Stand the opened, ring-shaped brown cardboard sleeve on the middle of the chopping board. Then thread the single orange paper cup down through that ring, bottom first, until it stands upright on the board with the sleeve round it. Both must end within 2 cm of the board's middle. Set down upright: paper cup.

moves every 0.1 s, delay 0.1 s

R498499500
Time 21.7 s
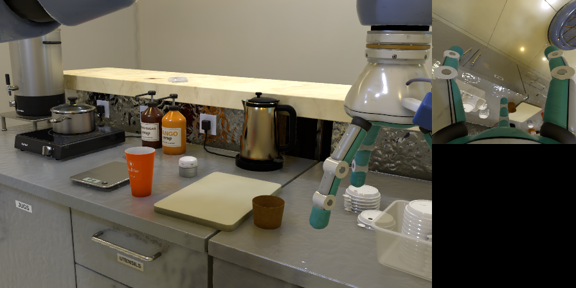C515 R543545352500600500416500554142t500418647i571541647m429541647e479483340

R498501499
R498507499e501509501
R498516499e501518501
R498526500e501527501
R499531500e501531501
R499529500e501530501
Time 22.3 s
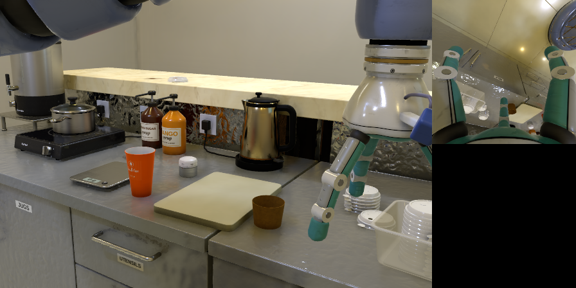C515 R543550352500600500416500554142t500418647i571541647m429541647e479487340

R498528500e501529501
R498527500e501528501
R498524500e501526501
R498524500e501526501
R498523500e501526501
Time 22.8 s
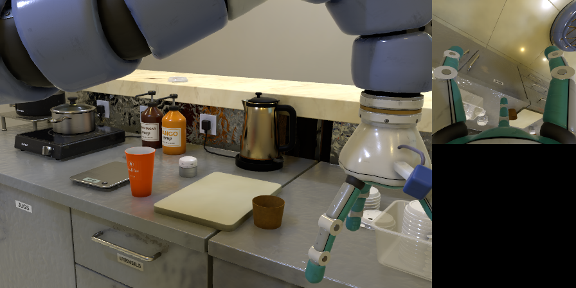C515 R543562352500600500416500554142t500418647i571541647m429541647e479498341

R498519500e501524501
hold
R499504499
hold
hold
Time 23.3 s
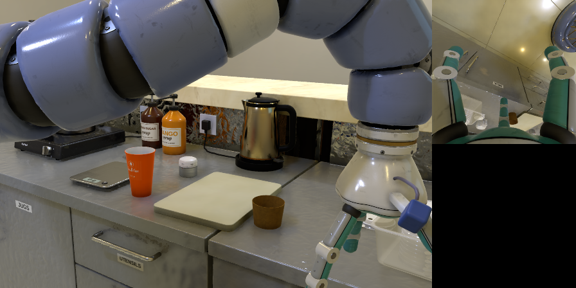C515 R543568352500600500416500554142t500418647i571541647m429541647e479506340

hold
R501499509t500507500i494497500m506497500
R505499521501499499500t500512500i490494500m510494500
R509499538501499498500t500511500i490494500m510494500
R512500552502498497500t500509499i491495499m509495499
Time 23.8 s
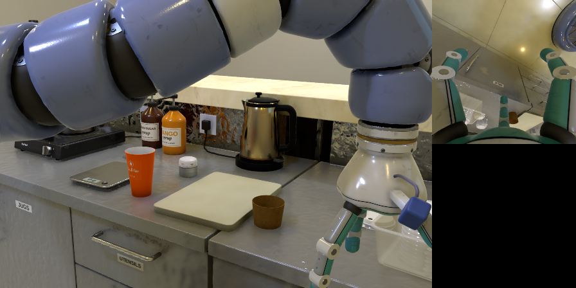C515 R544568355500600500416500554129t500428647i563536647m437536647e479506342

R513500563502497497500t500506500i497498500m503498500
R513499569502497496500t500505500i497498500m503498500
R511499573503496496500t500497501i496498501m504498501
R509498574503496495500t500499500i498499500m502499500
R506499575504496495500t500499500i499499500m501499500
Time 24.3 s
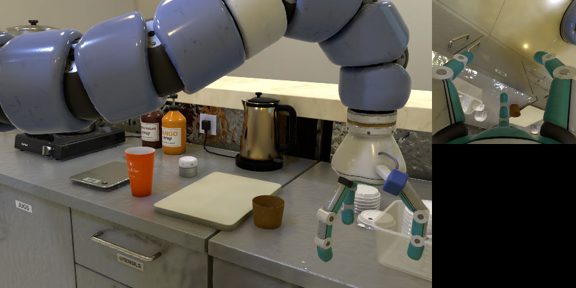C515 R550569380504600503414502551114t500433647i555532647m445532647e484508358

R504499575504496494500t500506500i494497500m506497500
R501499575504496494500t500502500i499499500m501499500
R499499575504495494500t500506500i494497500m506497500
R497499575504495494500t500499499i503502499m497502499
R494499575504495494500e493504547
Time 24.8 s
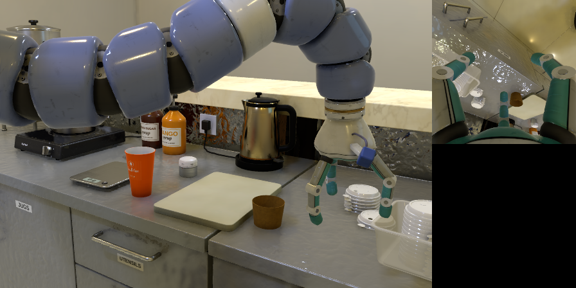C515 R552569410511599508411506546104t500438647i551529647m449529647e484510377

R491499575504495494500e490504546
R489500575504495494500
R487501574504496493500
R485504573504496494500
R482508572504496494500
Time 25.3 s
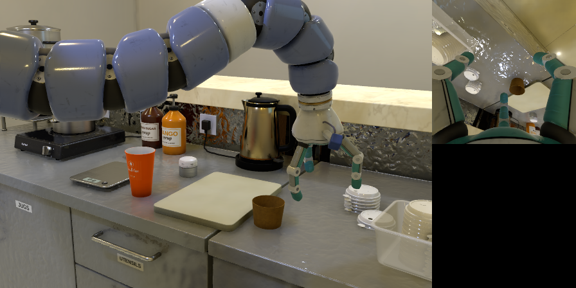C515 R549569439518597514409511540111t500436646i555532646m445532646e481512395

R480512572504496495500
R479517570503496495500
R477521569503496495500
R475526566503497495500
R475528564503497496500
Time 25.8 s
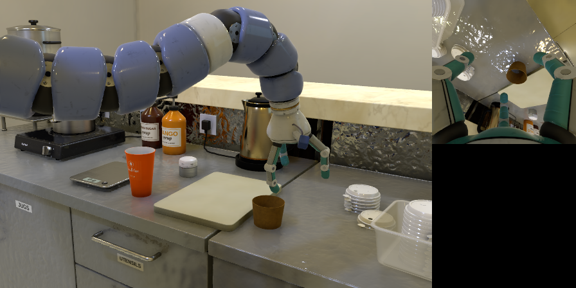C515 R542576467522596519408514536111t500436646i555532646m445532646e474516413

R475531559
R476530553501499498500
R480526542
R484519531
R490512517
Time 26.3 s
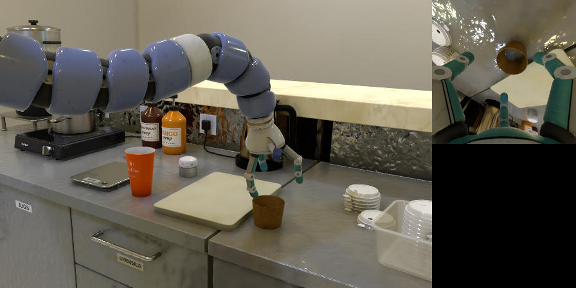C515 R534588488524595521407516534111t500436646i555532646m445532646e465520430

hold
hold
hold
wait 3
R498498499
hold
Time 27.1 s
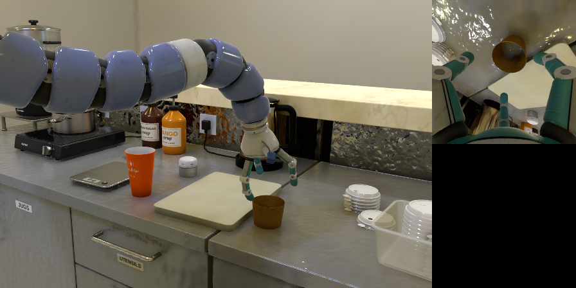C515 R532590492525595521408516534111t500436646i555532646m445532646e463521434

hold
R498498500
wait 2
R499506500t500505501i496497501m504497501
R500515499t500507501i494496501m506496501
R500527499t500504500i497498500m503498500e499504509
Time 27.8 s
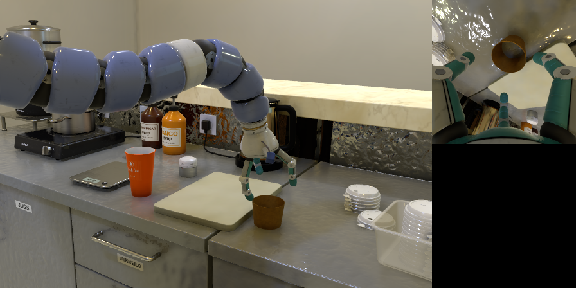C515 R532591492525595521408516534107t500438647i553531647m447531647e463522434

R501535499t500503500i496498500m503498500
R500537499t500499500i501501500m499501500
R500533500
R499527500
R500521500
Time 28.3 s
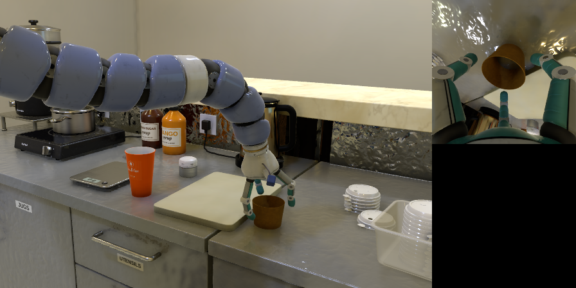C515 R533604491524595521407516534102t500441647i551529647m449530647e463524437

R499514500
hold
hold
hold
hold
Rt500512500i490494500m509494500
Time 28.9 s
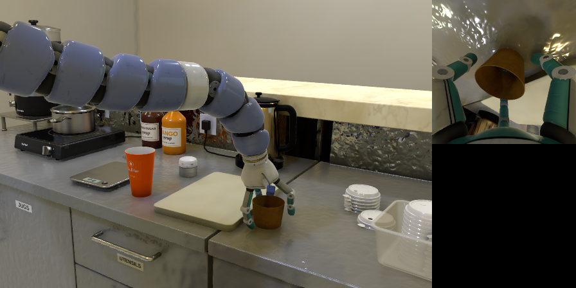C515 R533609492525595521408516534103t500441647i551530647m449530647e463524438

hold
Rt500510500i490494500m509494500
Rt500505500i496498500m509495500
Ri496498500m504498500
Rt500504500i496498500m504498500
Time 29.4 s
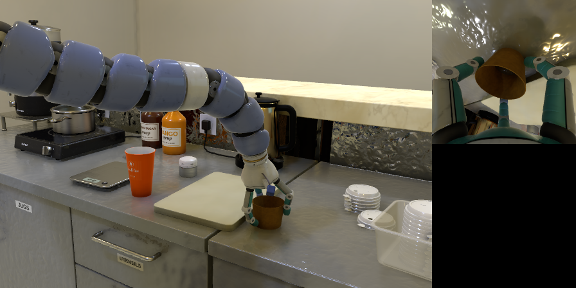C515 R533609492525595521408516534077t500453647i541524647m460523647e463525438

Rt500501499i498499499m502499499
Rt500501499i498499499
R499496499t500501499m503499499
R499490499t500502500i498499500m502499500
R499482499
R498475500
R498474500
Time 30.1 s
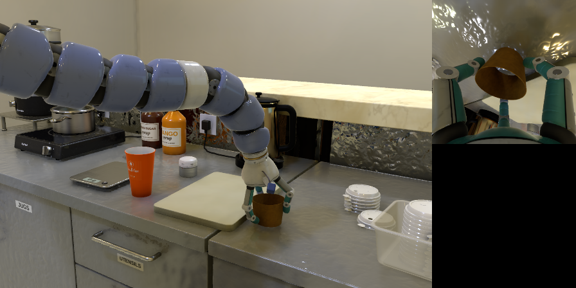C515 R533607492525594521408517534074t500455646i539523646m461522646e463525437

R499475500
R499481500
R499489499
hold
hold
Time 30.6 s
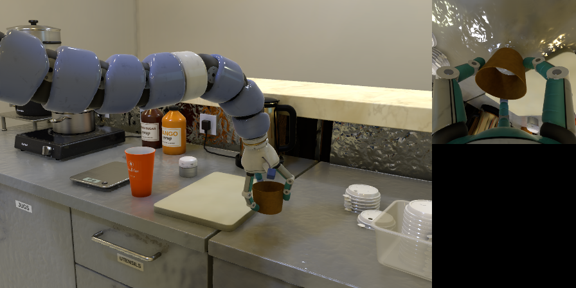C515 R533599492525595521408516534074t500455647i539523647m461522647e463524435

hold
hold
R494498507e496494508
R489497515500498500500
R480497528500496500500
R474497537500494500500
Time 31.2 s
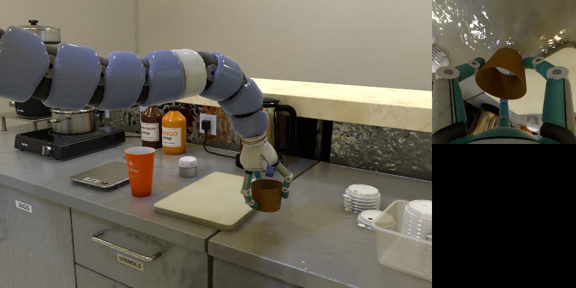C515 R531598494524595522407516534074t500455647i539523647m461522647e462523437

R468496545500492500500
R463496550500490500500
R459496552500489500500
R457496552500489500500
R457498550500490500500e479484537
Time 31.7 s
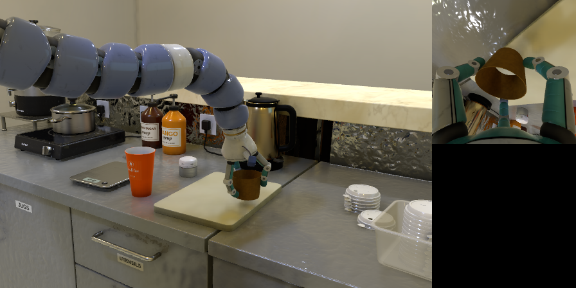C515 R519598512522595524404516523074t500455647i539523647m461522647e456519448

R459501546500492500500e479481536
R466507537e483481532
R474512526e490482528
R483516514500499500500e497484520
R492513508
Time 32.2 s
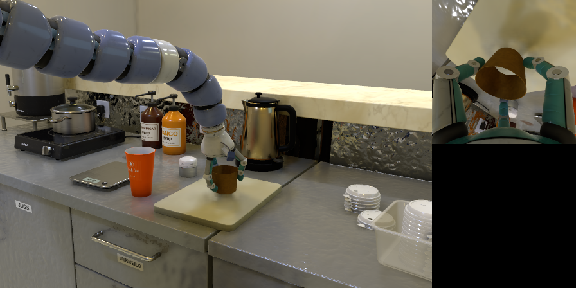C515 R505600528519595526402516514074t500455647i539523647m461522647e449514461

R494510502
hold
hold
hold
R498498500
hold
